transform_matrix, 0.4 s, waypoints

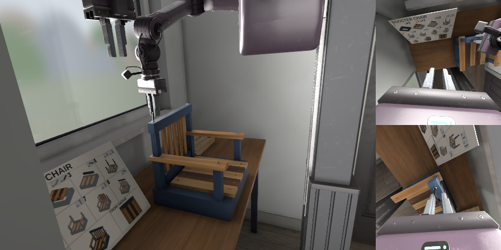R 452 31 370, 0 0 -100, 92 -38 0, 15. L 402 240 575, 0 0 -100, -24 -97 0, 20. Base. Camera 12 694 546, 41 -87 -29, -91 -41 -7
right matrix: 0.382 0.924 0.001 0.452 0.924 -0.382 -0.003 0.031 -0.003 0.002 -1.000 0.370; gripper: 0.015
left matrix: 0.970 -0.242 0.000 0.402 -0.242 -0.970 -0.003 0.240 0.001 0.003 -1.000 0.575; gripper: 0.020
base: 0.000 0.000 0.000

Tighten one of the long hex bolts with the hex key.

right matrix: 0.641 0.767 -0.003 0.448 0.767 -0.641 -0.004 0.031 -0.005 0.000 -1.000 0.370; gripper: 0.014
